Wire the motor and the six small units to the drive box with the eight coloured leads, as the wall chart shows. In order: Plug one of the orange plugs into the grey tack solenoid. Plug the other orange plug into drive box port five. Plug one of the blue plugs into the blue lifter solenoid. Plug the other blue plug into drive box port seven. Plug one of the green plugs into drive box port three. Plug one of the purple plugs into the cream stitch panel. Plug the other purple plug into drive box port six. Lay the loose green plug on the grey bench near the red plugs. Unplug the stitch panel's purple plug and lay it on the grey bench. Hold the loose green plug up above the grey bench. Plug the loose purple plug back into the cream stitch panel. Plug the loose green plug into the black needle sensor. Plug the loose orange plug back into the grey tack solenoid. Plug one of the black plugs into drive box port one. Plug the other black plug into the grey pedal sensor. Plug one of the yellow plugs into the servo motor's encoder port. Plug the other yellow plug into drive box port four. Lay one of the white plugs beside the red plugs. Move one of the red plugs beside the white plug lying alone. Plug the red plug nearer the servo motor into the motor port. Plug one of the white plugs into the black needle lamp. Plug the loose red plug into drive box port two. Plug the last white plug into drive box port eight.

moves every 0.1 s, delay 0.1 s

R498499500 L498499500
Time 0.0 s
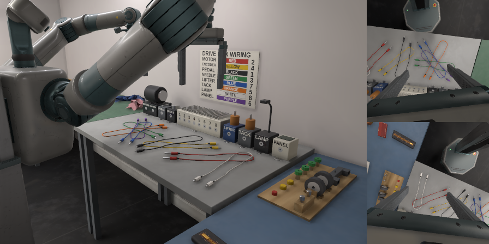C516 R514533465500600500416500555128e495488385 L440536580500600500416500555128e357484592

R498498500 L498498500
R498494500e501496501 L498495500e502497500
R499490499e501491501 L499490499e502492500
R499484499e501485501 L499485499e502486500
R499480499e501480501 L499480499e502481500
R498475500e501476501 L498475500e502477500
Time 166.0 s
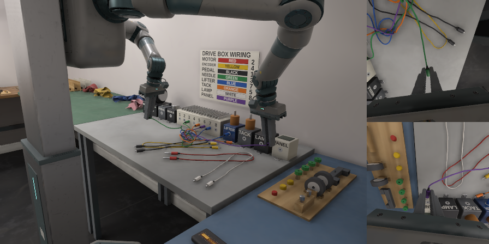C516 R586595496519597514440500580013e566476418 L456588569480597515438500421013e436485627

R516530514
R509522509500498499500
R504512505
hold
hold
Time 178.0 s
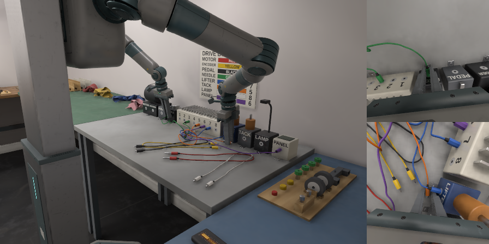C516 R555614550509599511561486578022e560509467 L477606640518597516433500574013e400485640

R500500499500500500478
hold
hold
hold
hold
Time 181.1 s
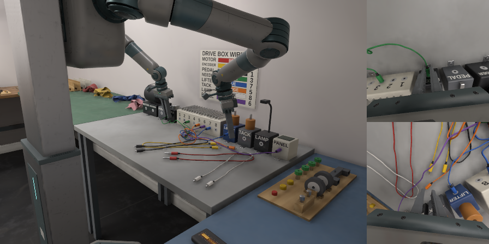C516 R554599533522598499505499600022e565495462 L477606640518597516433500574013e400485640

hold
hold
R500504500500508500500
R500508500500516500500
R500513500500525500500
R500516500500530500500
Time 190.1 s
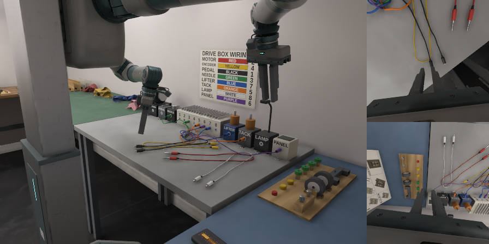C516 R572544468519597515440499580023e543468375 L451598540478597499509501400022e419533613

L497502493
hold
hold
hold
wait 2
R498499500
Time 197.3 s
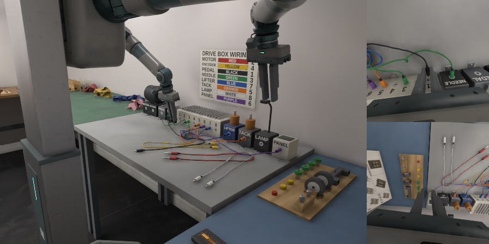C516 R572544468519597515440499580023e543467375 L486606621519597517434500575013e412488637

L506499501
L506499502
L506499503
L505499504e508498498
L504499504
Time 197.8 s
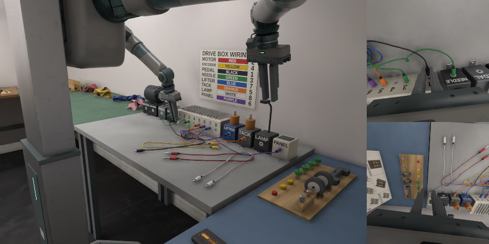C516 R572544468519597515440499580023e543467375 L489606622518597517434500575013e414488636

L504499505
L504499505
L505500506
L506500506
L507500507
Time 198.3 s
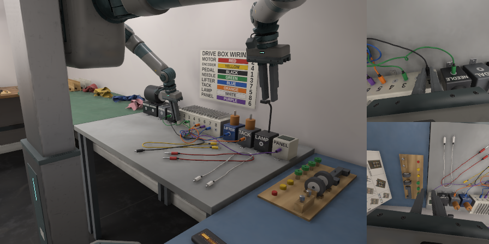C516 R571544468519597515440499580023e543468375 L490606623518597516433500575013e416487636

L508500508
L508500509
L499500500500500500500
L497500498501500499500
hold
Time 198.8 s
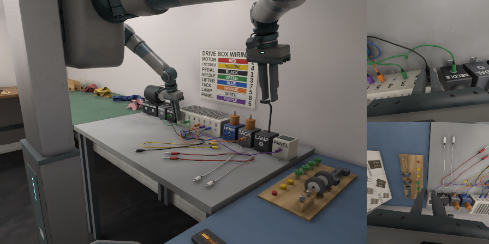C516 R571544468519597515440499580023e543468375 L492606625517597516433500575013e417487635

hold
hold
hold
hold
L498500498500500500510
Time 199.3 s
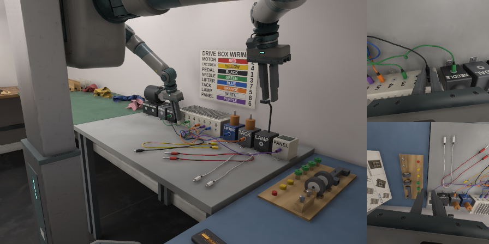C516 R572544468519597515440499580023e543468375 L492606625518597517433500575013e416487636

L497500498500500500509
hold
L498499499
L498498499
L493491495
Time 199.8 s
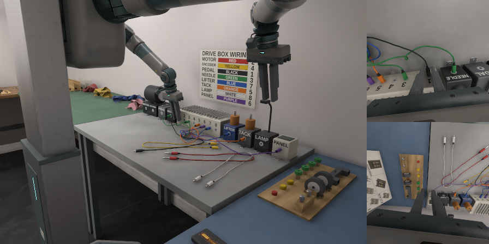C516 R571544468519597515440499580023e543468375 L491606624518597517433499574022e416487636

L487482489500499499500
L479472478500495499500
L472467467499487500500
L471472454499472500500e494505501
L471481444499458501500
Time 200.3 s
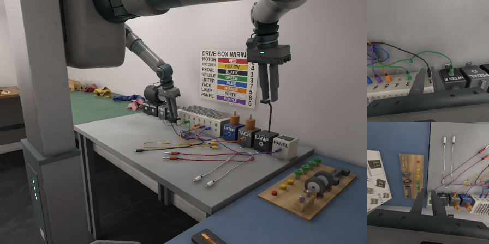C516 R571544468519597515440499580023e543468375 L486598618518597518429500571022e411484638

L474491437499447501500
L475497434499442501500
L475499433499439500500
L475499432499438500500
L475499432499438500500e526543474
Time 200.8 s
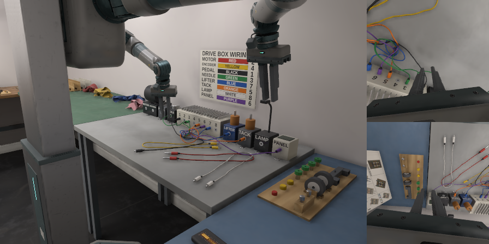C516 R572544468519597515440499580023e543468375 L475594593502597523400500508022e418496633

L475499432499438500500e522543473
L475500432499438500500e517544472
L475500432499437500500e511546471
L475500432500437500500
L475500432500437500500
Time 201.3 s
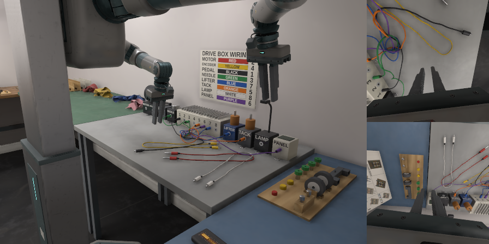C516 R572544468519597515440499580023e543468375 L466594565484598515431500428022e427514622

L475501431500439500500
L475503430500441500500
L477507436500450500500e497536471
L480510444499462500500e505520478
L485510458499475500500e508510485
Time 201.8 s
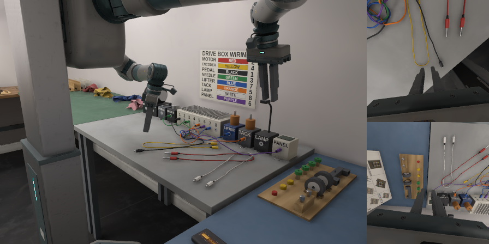C516 R571544468519597515440499580023e543468375 L457595537478598498508500400022e425534609

L489508470499485500500e506508488
L493505483500492500500e502507492
hold
hold
hold
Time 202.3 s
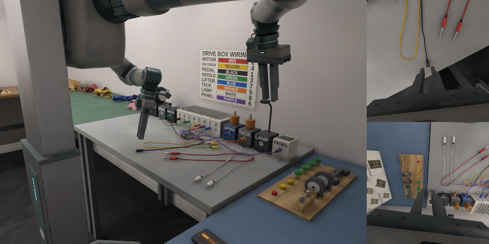C516 R572544468519597515440499580023e543467375 L453598524479598493531500405022e427538604

hold
L499508500
L499518500500501500500
L498528500500502500500
L499532501500502500500
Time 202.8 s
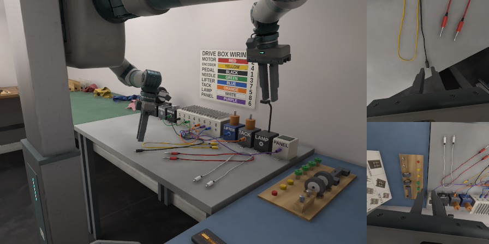C516 R572544468519597515440499580023e543467375 L453602524479598493531500405022e426538603

L498531501
L499526500
L499519500
L499512500
hold
